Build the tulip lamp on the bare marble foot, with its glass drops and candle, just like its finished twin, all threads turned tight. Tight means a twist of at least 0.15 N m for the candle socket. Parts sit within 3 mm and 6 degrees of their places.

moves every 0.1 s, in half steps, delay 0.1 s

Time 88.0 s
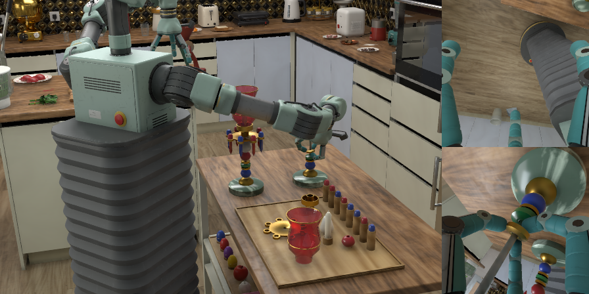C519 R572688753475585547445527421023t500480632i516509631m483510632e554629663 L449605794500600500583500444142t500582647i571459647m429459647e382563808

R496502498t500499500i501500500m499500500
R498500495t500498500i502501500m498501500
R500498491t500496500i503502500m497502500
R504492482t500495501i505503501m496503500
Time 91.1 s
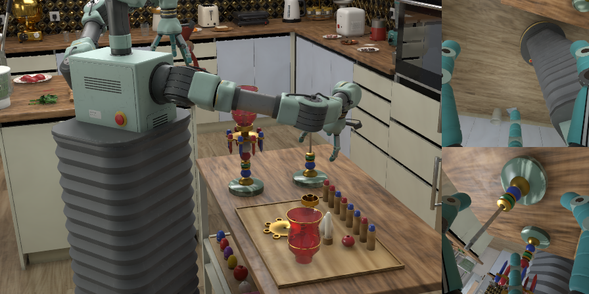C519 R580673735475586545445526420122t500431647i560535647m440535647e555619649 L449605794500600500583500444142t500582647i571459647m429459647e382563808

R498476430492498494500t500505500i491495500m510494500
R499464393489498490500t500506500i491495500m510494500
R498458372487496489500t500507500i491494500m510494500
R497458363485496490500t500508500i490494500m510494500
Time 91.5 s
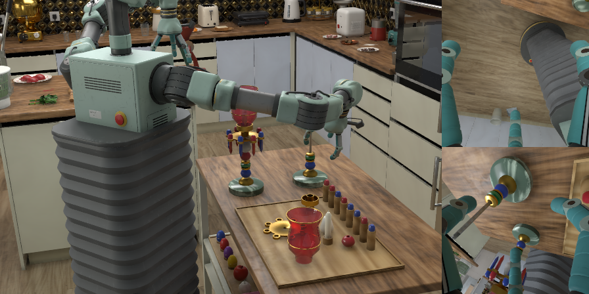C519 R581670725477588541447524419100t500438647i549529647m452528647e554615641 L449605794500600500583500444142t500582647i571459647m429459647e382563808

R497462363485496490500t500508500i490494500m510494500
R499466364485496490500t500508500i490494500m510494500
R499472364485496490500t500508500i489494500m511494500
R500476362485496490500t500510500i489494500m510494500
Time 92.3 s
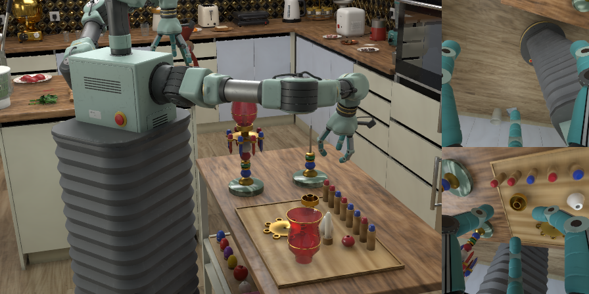C519 R582662675488596524453515413051t500464647i528516647m473516647e540591609 L449605794500600500583500444142t500582647i571459647m429459647e382563808

R500514362483496489500t500512496i482490493m517490493
R500526367483496489500t500503500i500501500m499500500e462466464
R499536369485496490500t500501501i506503502e465476467
R498554375484496492500i509505503e476488477
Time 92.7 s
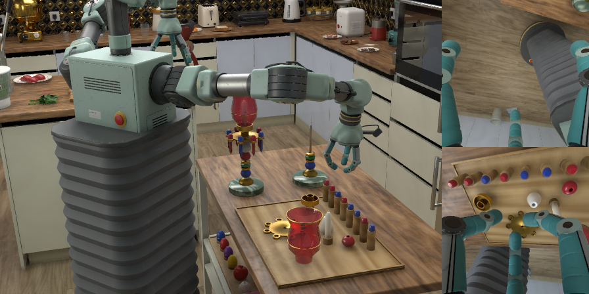C519 R582664654492599515456510411028t500473645i517510644m483510643e534585603 L449605794500600500583500444142t500582647i571459647m429459647e382563808

R499570382484496492500e485496486
R499588402485496490500e500514496
R498604426485496490500
R497612456486496491500
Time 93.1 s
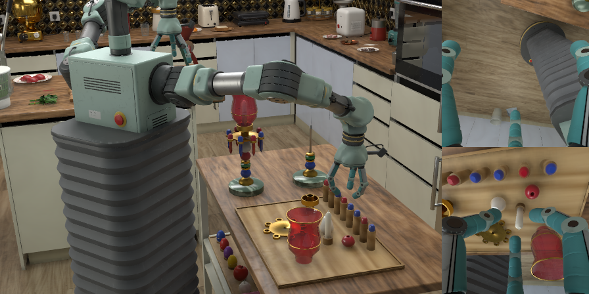C519 R582675634496600506459504409043t500471647i525515647m474514646e530583599 L449605794500600500583500444142t500582647i571459647m429459647e382563808

R497616479
R497600492
R498576499
R498544499
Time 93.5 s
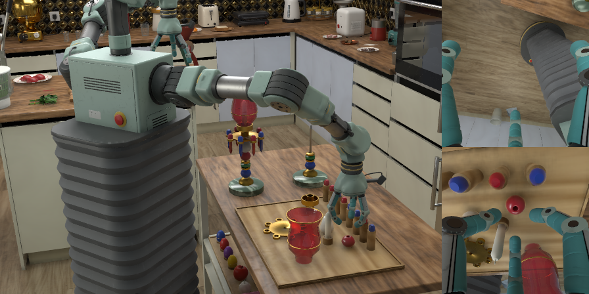C519 R583695628500600500460500408043t500470647i526515647m474514646e535590603 L449605794500600500583500444142t500582647i571459647m429459647e382563808

R496520500
hold
hold
hold
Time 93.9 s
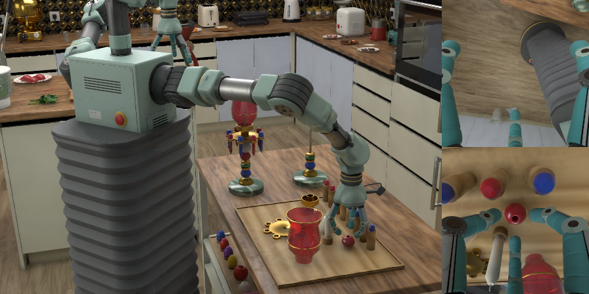C519 R583701628500600500460500408043t500470647i526515647m474514646e537593605 L449605794500600500583500444142t500582647i571459647m429459647e382563808

hold
hold
hold
R500496500
hold
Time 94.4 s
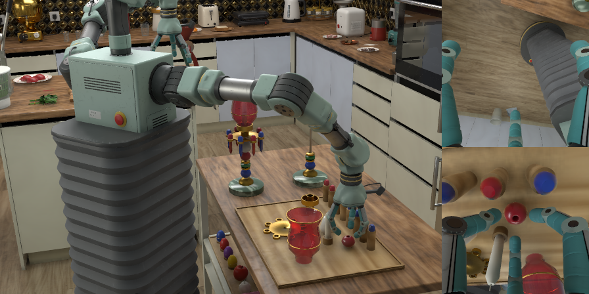C519 R583701628500600500460500408043t500470647i526515647m474514646e537593605 L449605794500600500583500444142t500582647i571459647m429459647e382563808

hold
hold
R497508501
R497520501
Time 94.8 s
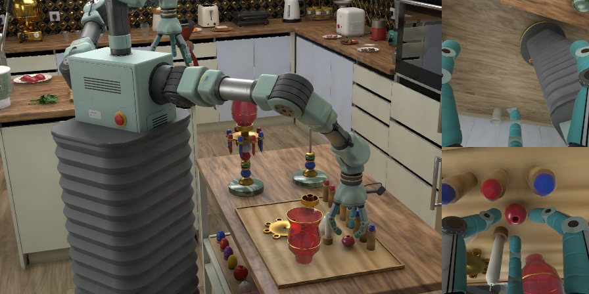C519 R583701628500600500460500408043t500470647i526515647m474514646e537593605 L449605794500600500583500444142t500582647i571459647m429459647e382563808

R498534499
R498538499
R498532499
R496524498
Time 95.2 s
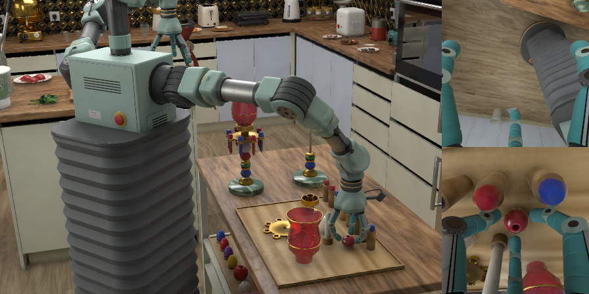C519 R583707628500600500460500408043t500470647i526515647m474514646e539596607 L449605794500600500583500444142t500582647i571459647m429459647e382563808

hold
hold
hold
hold
Rt500508500i493496500m507496500
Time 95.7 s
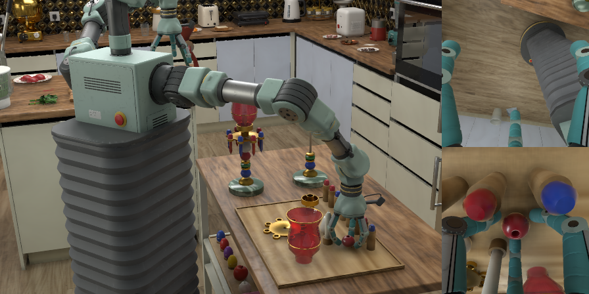C519 R583709628500600500460500408043t500470647i526515647m474514646e540597608 L449605794500600500583500444142t500582647i571459647m429459647e382563808

Rt500502499i498499499m502499499
Rt500505499i493496498m507496498
Rt500507497i490495496m510494496
Rt500509497i490494496m511494496
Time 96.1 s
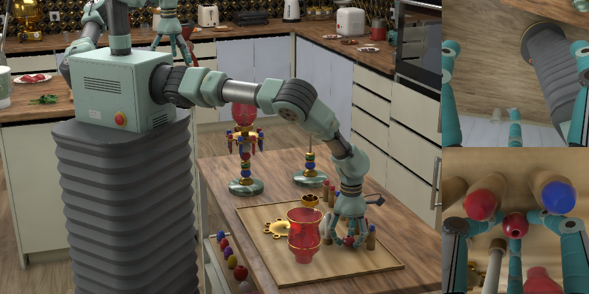C519 R583709628500600500460500408035t500474646i522512646m478513646e540597609 L449605794500600500583500444142t500582647i571459647m429459647e382563808

Rt500507498i493496497m508495497
Rt500505498i495497498m506496498
hold
Ri494497498
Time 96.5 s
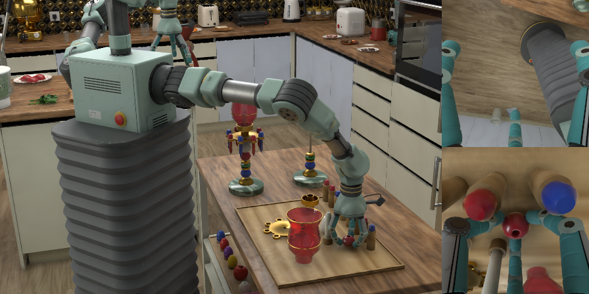C519 R583709628500600500460500408034t500475646i521512646m478513646e540597609 L449605794500600500583500444142t500582647i571459647m429459647e382563808

hold
R497492501
R497484501
R497466501
R496446498
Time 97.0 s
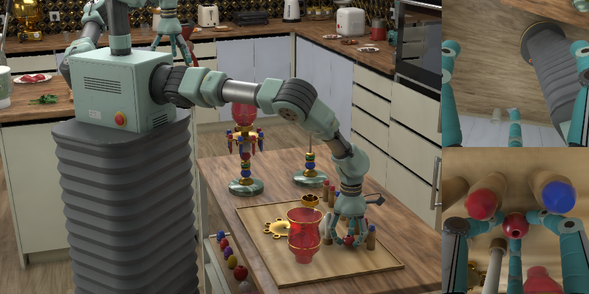C519 R583708628500600500460500408034t500475646i521512646m478513646e539596608 L449605794500600500583500444142t500582647i571459647m429459647e382563808

R496418498
R496392498e463456462
R497382501i493496497m507495497
R497390501t500506498i492496497m509494496
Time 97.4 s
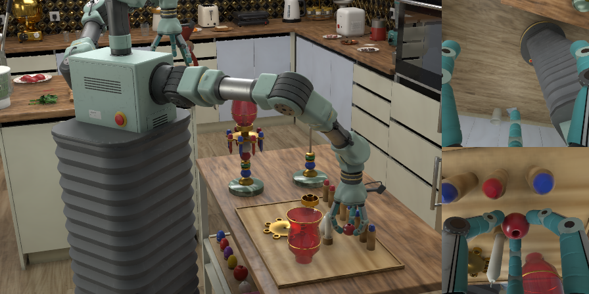C519 R583698628500600500460500408034t500475646i521512646m478513646e536591604 L449605794500600500583500444142t500582647i571459647m429459647e382563808

R496414513t500507498i491495497m510493496
R494436535
R493452570
R490458599m509494496
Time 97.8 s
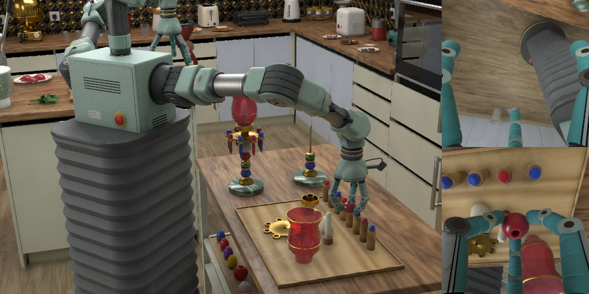C519 R583682630500600500460500408033t500475646i521512646m478512646e531585600 L449605794500600500583500444142t500582647i571459647m429459647e382563808

R488460621
R487460632
R486462633
R486462635
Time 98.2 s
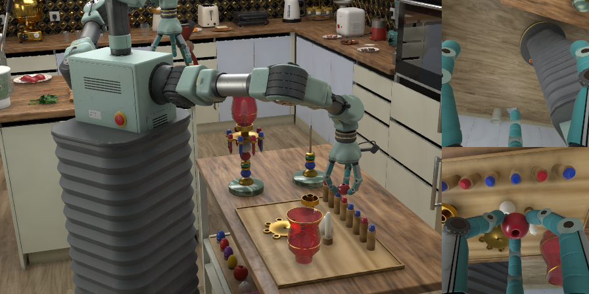C519 R582675648500600500460500408033t500475646i521512646m478512646e535586604 L449605794500600500583500444142t500582647i571459647m429459647e382563808

R486464633
R486462633
R486462633
R486460633
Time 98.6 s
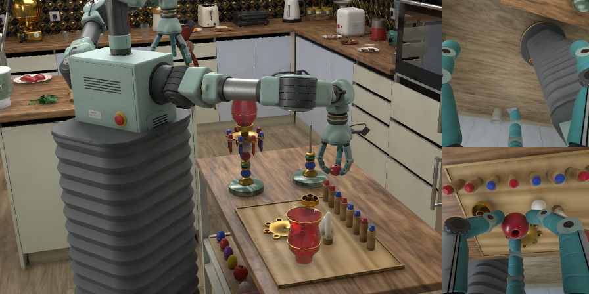C519 R580669671500600500460500408033t500475646i521512646m478512646e543595613 L449605794500600500583500444142t500582647i571459647m429459647e382563808

R487458632
R487456632e547558614
R485456633
R485454633
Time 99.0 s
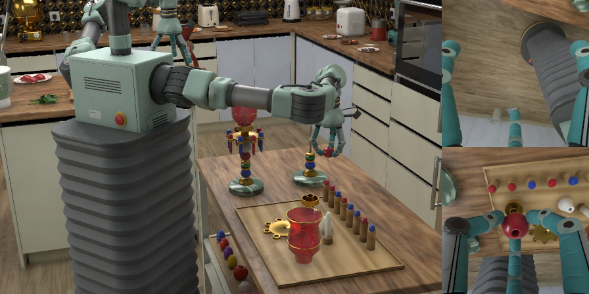C519 R578663694500600500460500408033t500475646i521512646m478512646e551607628 L449605794500600500583500444142t500582647i571459647m429459647e382563808

R485454631
R485454631
R486454629
R485452631e511472634
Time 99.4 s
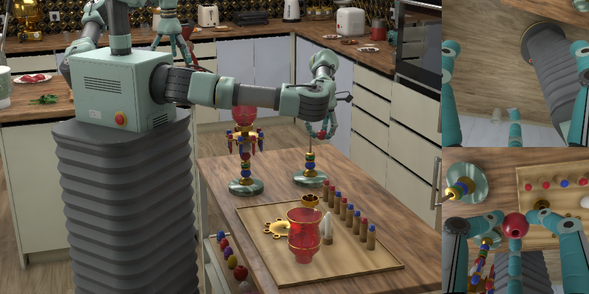C519 R577656716500600500460500408033t500475646i521512646m478512646e557610650 L449605794500600500583500444142t500582647i571459647m429459647e382563808

R486454629e503462635
R487456627e495456633
R488466612e489466619
R489480588t500505498i495497498m505495498
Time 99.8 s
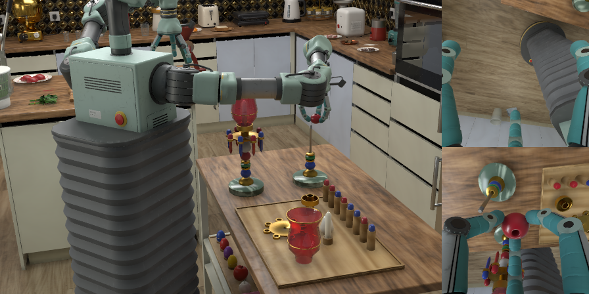C519 R575649739500600500460500408033t500475646i521512646m478512646e558605672 L449605794500600500583500444142t500582647i571459647m429459647e382563808

R491498556
R494516526
R498522508
hold
